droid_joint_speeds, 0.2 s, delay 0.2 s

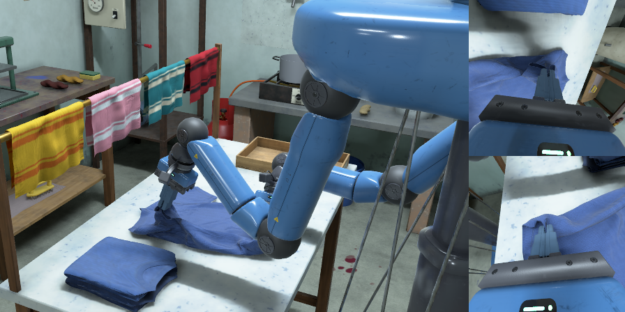R joints -44 31 58 52 -99 83, 322 256 37, -65 46 -60, 57 82 0, 3. L joints 37 7 121 -6 -109 -83, 408 492 109, 20 28 -94, 64 69 34, 3. Torso joints 641. Base. Camera -790 598 759, 90 -21 -39, -21 -98 5

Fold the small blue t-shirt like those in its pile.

[0.00, 0.02, 0.00, 0.01, -0.03, 0.01, 1.00, 0.44, -0.07, 0.16, 0.43, 0.04, 0.27, 1.00, 0.000, 0.000, 0.000, 0.00]
